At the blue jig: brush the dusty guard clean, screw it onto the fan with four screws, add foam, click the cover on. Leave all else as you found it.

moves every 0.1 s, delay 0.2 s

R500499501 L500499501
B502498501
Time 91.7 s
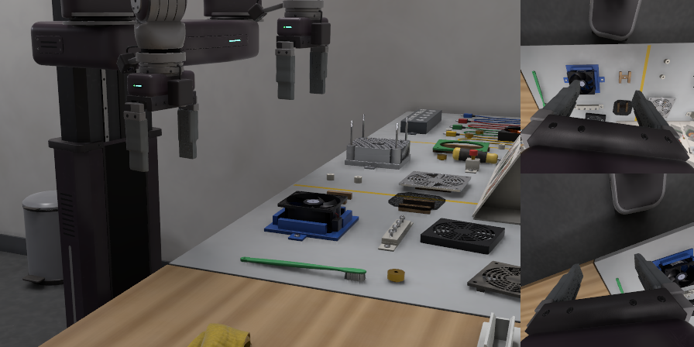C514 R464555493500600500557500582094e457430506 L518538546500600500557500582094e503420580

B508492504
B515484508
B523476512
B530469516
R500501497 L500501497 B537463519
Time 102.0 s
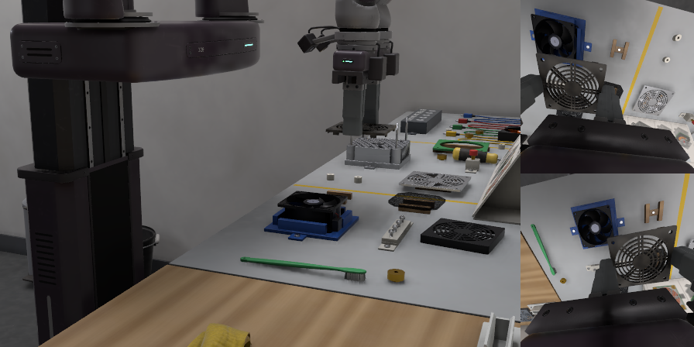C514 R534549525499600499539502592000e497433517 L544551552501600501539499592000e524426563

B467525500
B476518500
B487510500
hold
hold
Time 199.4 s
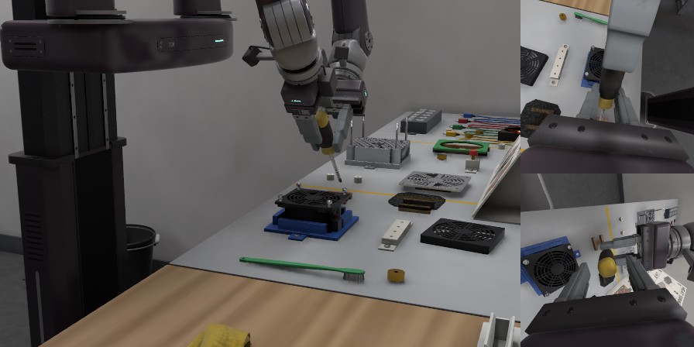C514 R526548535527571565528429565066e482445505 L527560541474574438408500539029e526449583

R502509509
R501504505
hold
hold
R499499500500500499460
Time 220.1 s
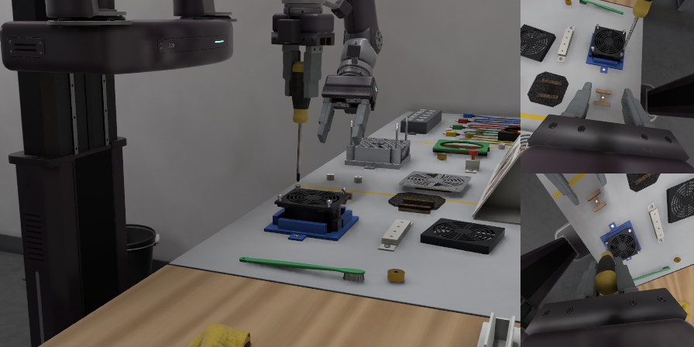C514 R517535533500600500586500450030e474424526 L535560559474574438408500539055e531450598

R498499501500443500500
R497499501501443500500
R497500501501442500500
R498500500501442500500
R497499500500443500500
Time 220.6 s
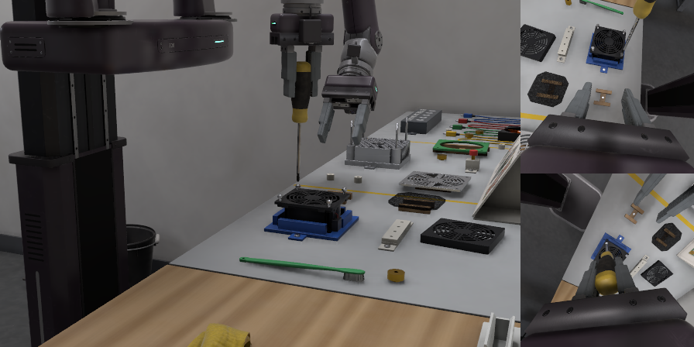C514 R516535533500600500586500552030e474423526 L535560559474574438408500539055e531450598

R497499500500443500500
R497499499500442500500
R497499499501442500500
R498499499501442500500
R498500498500442500500
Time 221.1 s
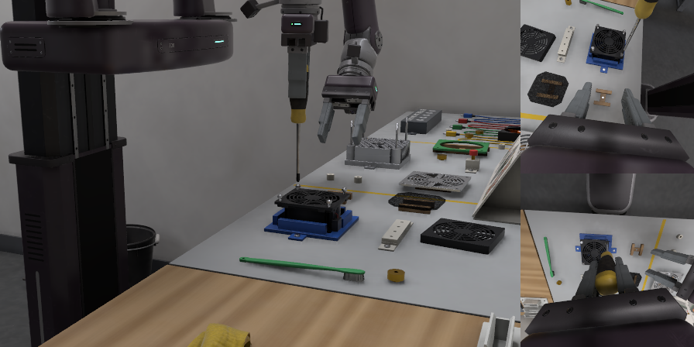C514 R516535533500600500496500600030e473423526 L535560559474574438408500539055e531450598

R498500498500443499500
R498499498500443499500
R498499498500442500500
R499499498500442500500
R500500498500443500500
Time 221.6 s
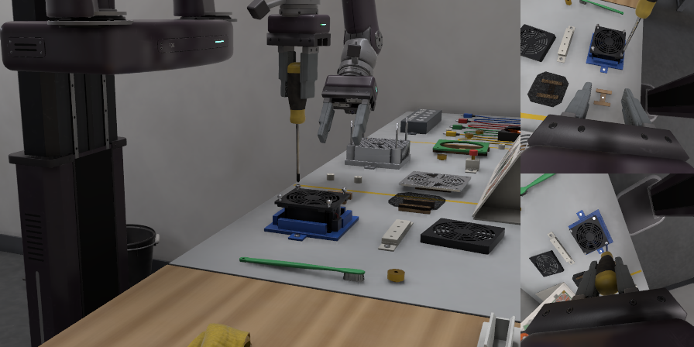C514 R515535533500600500410500544030e473423526 L535560559474574438408500539055e531450598

R500500498500443500500
R500499499501446500500
R499499499501466500500
R499501500500488499500
R499504500
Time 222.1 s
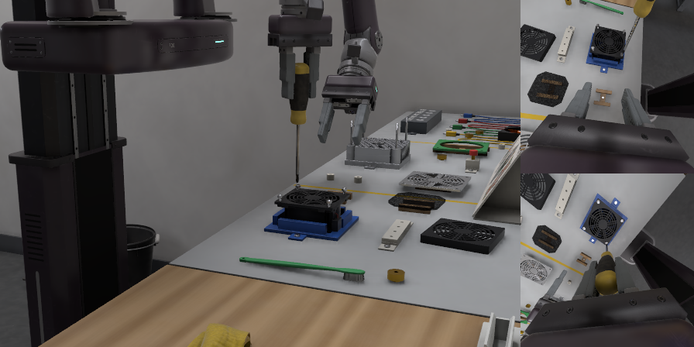C514 R516535532500600500411500455030e474423525 L535560559474574438408500539055e531450598

R498505500500499500500
R499504500
R498501500
R498501500
hold
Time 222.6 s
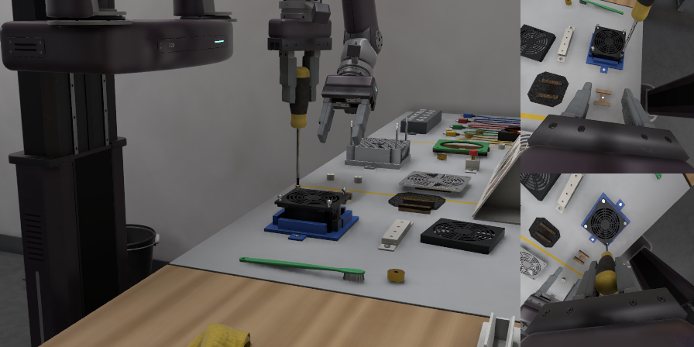C514 R516537532500600500412500453030e475424526 L535560559474574438408500539055e531450598

R498501500500505500500
R498502500500525500500
R499502500500546500500
R499502500500557500500
R498502501500559500500
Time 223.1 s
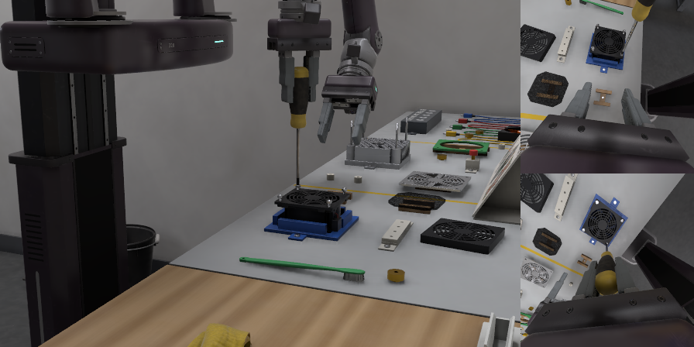C514 R516537532500600500401500485030e475424526 L535560559474574438408500539055e531450598

R498502501500559500500
R498502501500559500500
R499502501500560500500
R499502501500560500500
R499502501500559500500
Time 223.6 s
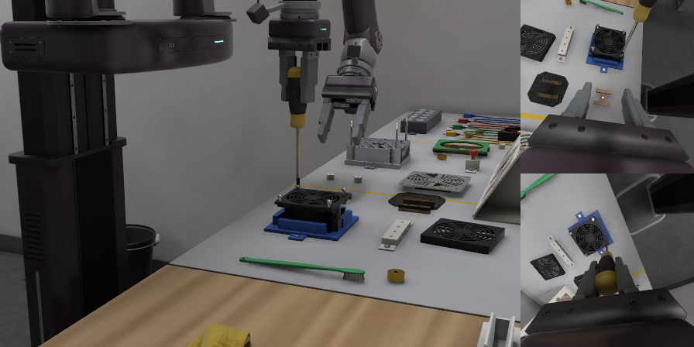C514 R516537533500600500441500581030e475424526 L535560559474574438408500539055e531450598

R499502501500559499500
R499502500500560499500
R499502500500560500500
R500502500500559500500
R499502500500559500500
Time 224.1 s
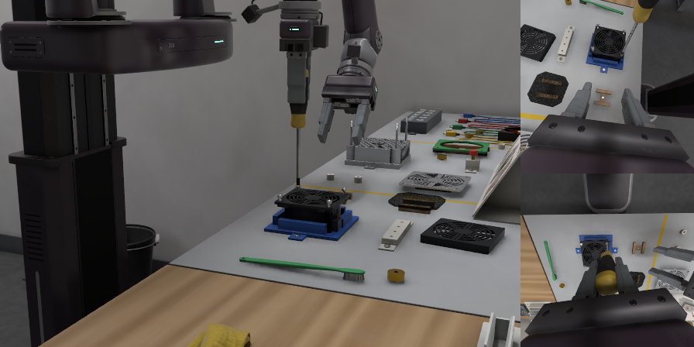C514 R516537533500600500544500590030e476424526 L535560559474574438408500539055e531450598

R499502500500560500500
R499502500500560500500
R499502499500559500500
R499502499500559500500
R499502499500560500500
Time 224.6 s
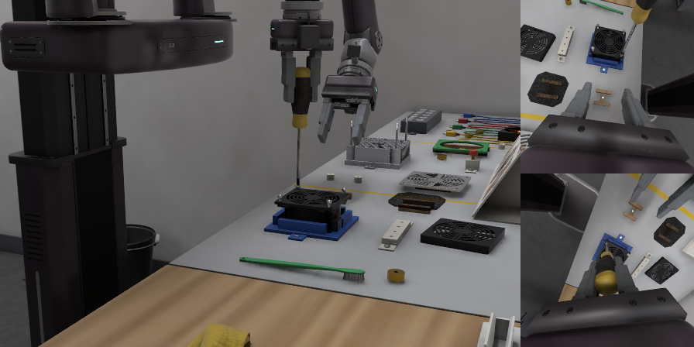C514 R517537533500600500600500503030e476424526 L535560559474574438408500539055e531450598

R499502499500559500500
R499502498500559500500
R498502498500555499500
R498500499500532499500
R498498500500507500500
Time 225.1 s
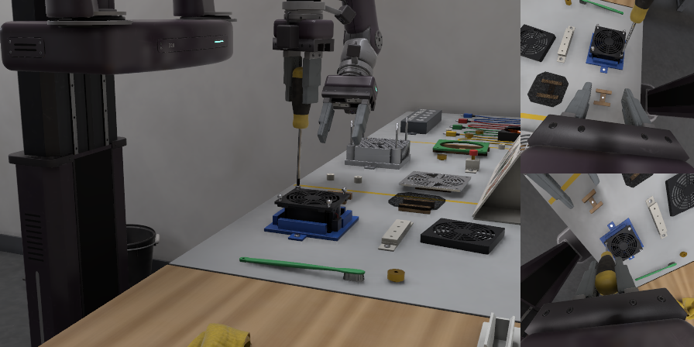C514 R517537532500600500552500414030e477424526 L535560559474574438408500539055e531450598

R499495500
R499492500500495500500
R499494501501476500500
R498497501501454500500
R498499501500445500500e497503500 Le501500500
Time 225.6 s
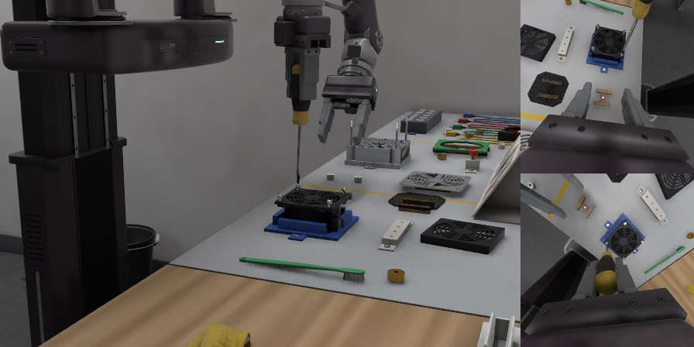C514 R517535533500600500559500419030e475422526 L535560559474574438408500539055e531450598

R499500501500443500500
R498500501501442500500
R498499500501443500500
R497499500501443500500
R497499500500443500500
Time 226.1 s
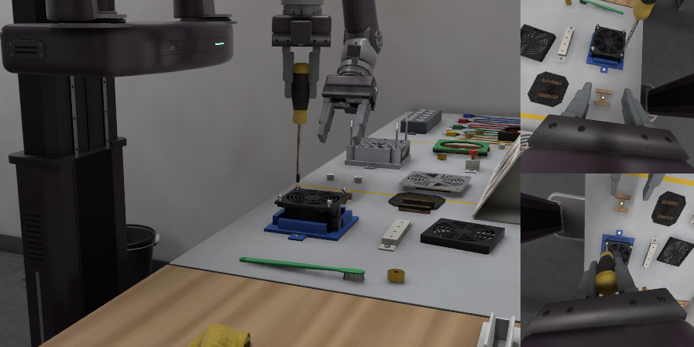C514 R516535533500600500599500511030e475423526 L535560559474574438408500539055e531449598

R498499500500443500500
R498500500500442500500
R497500499501442500500
R497500499501442500500
R498499498500442500500
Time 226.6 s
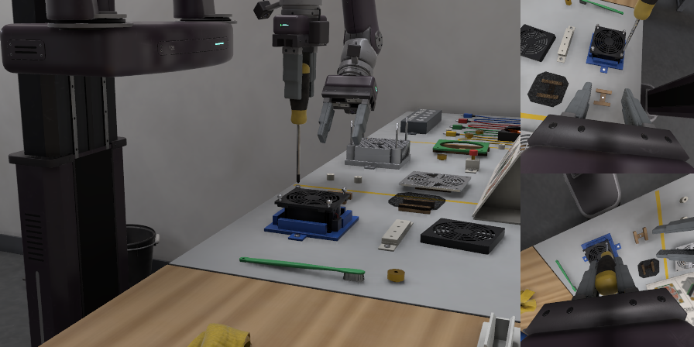C514 R516536533500600500538500592030e474423526 L535560559474574438408500539055e532450598

R498499498500442500500
R498499498500443500500
R498499499500443500500
R499499499500442500500
R499500498501442500500
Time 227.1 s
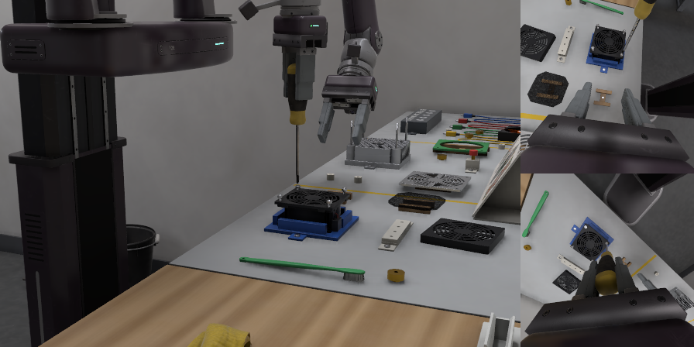C514 R515536533500600500437500578030e474423526 L535560559474574438408500539055e532450598

R500500498501443500500
R500499499500443499500
R500499499500442499500
R500499499500446500500
R500500500500466500500
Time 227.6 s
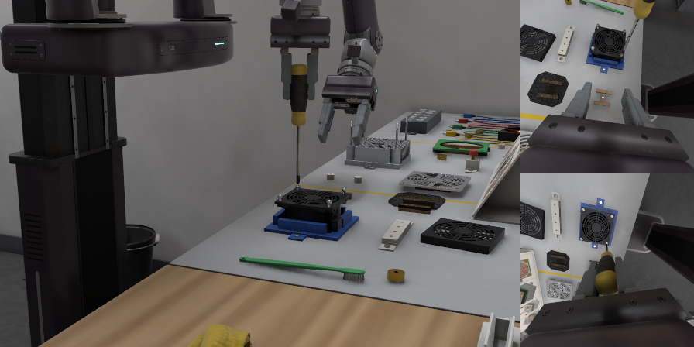C514 R516536532500600500402500482030e475423526 L535560559474574438408500539055e532450598

R499501500
R498504500501498500500
R498505500
R499503500
hold
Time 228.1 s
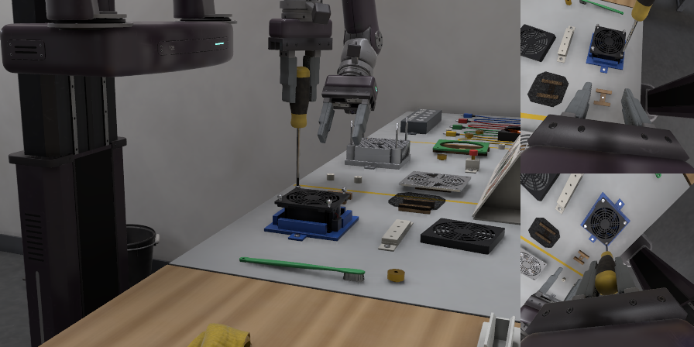C514 R516537532500600500412500453030e476424526 L535560559474574438408500539055e532450598

hold
R498500500
R498497500500500499500
R498495500
R499493500500497500500
R498495500500484500500
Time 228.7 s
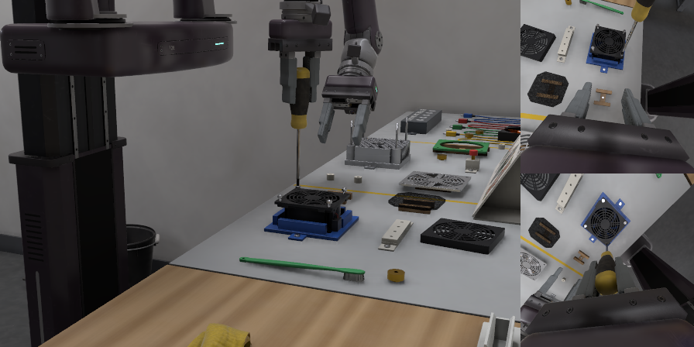C514 R516537532500600500412500453030e475423526 L535560559474574438408500539055e532450598

R497497500500470500500
R497498500500462500500
R497498501500461500500
R496499501500461500500
R496499501500464500500
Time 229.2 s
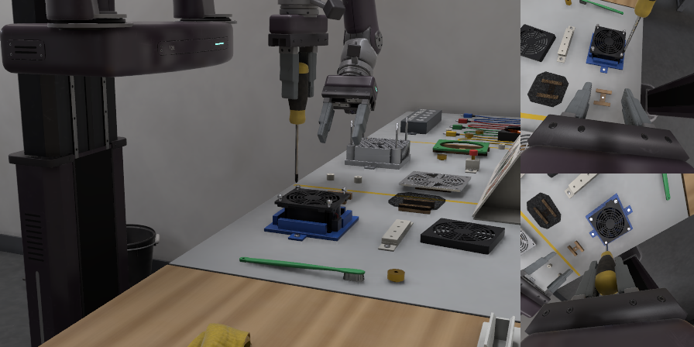C514 R515535532500600500441500419030e474422526 L535560559474574438408500539055e532450598

R497499500501477500500
hold
R499499499500499500500
hold
hold
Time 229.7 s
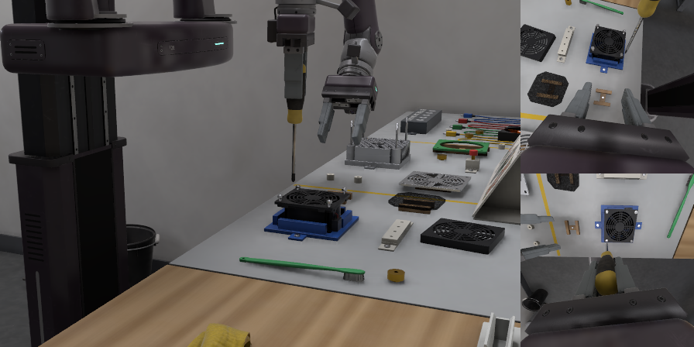C514 R514535533500600500479500402030e474422526 L535560559474574438408500539055e532450598

hold
hold
R502501499
R505503498
R504502498
R501501499
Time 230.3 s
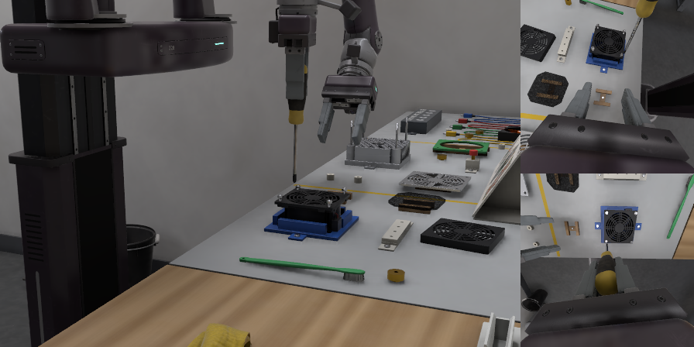C514 R516536532500600500479500402030e475423526 L535560559474574438408500539055e532450598

R499502500
R498504500
R498503500
R498502499500504500500
R498503499500524500500
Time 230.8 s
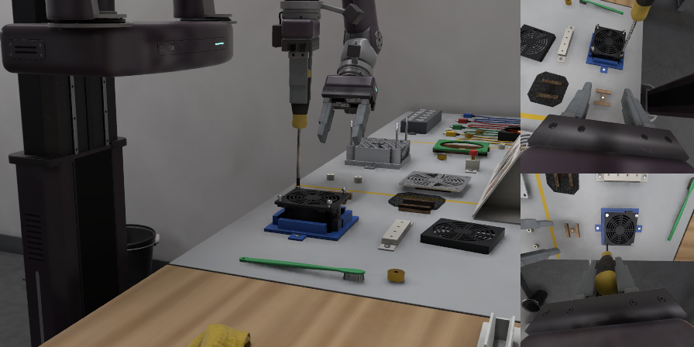C514 R516537532500600500479500402030e476423526 L535560559474574438408500539055e532450598

R498503499500546500500
R497503500500556500500
R497503500499558500500
R497503501500559500500
R497503501500559500500
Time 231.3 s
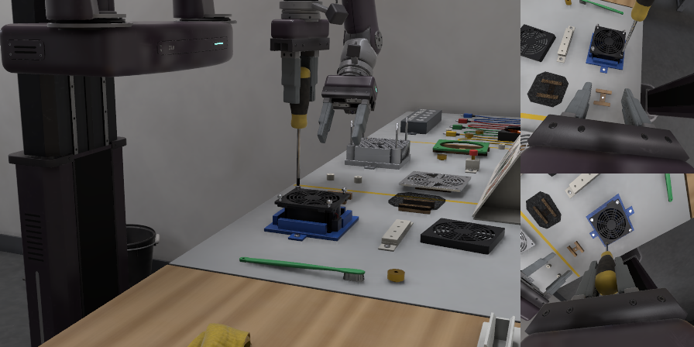C514 R516537532500600500417500444030e476423526 L535560559474574438408500539055e532450598

R498503501500559500500
R498503501500559500500
R498503501500559500500
R498503501500559500500
R499503501501560500500
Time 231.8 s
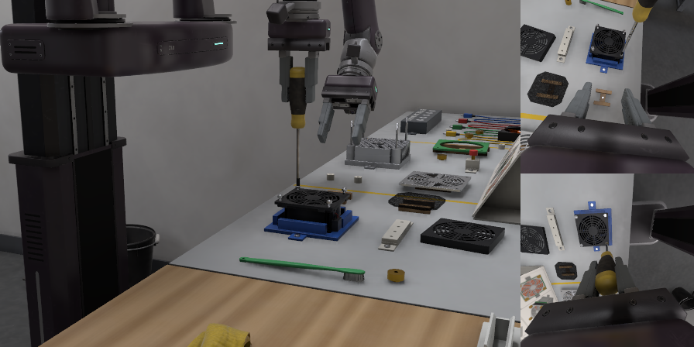C514 R516537533500600499412500547030e476423526 L535560559474574438408500539055e532450598

R499503501501559499500
R499503501500559499500
R500503501500559499500
R500503500501559500500
R500503500501559499500
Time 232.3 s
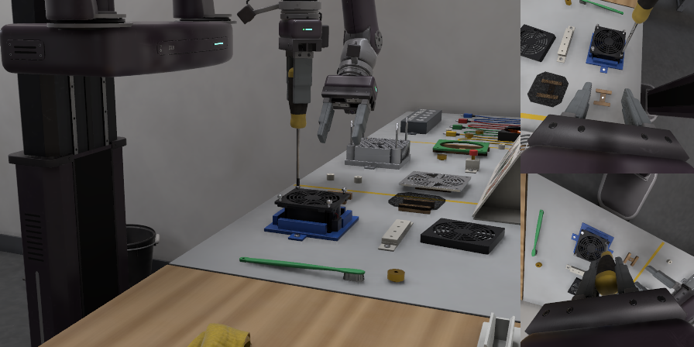C514 R516537533500600499501501600030e476423527 L535560559474574438408500539055e532450598

R500503499501559499500
R500503499500559499500
R500503499500559499500
R500503499500559499500
R500503499500560499500
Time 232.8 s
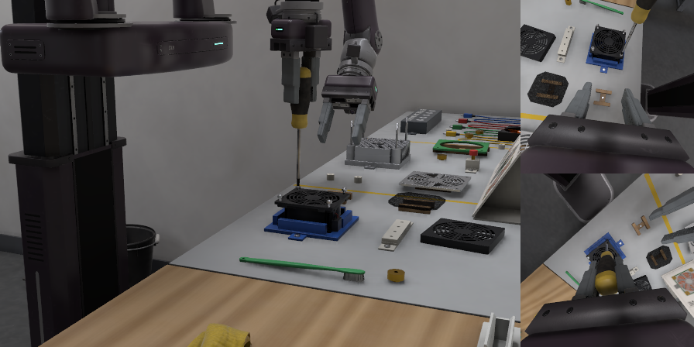C514 R516537533500600500589501546030e477423526 L535560559474574438408500539055e532450598

R500503498500560499500
R499503498500559499500
R499503498500559499500
R498503498499559499500
R498502499499554499500
